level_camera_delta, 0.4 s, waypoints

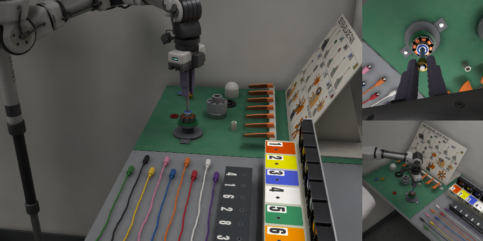R 11 484 1243, 0 100 0, 57 0 82, 14. Base. Camera 1437, -1 42 91, 100 1 0

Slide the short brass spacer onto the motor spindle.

R500541500500500500487 B500500500
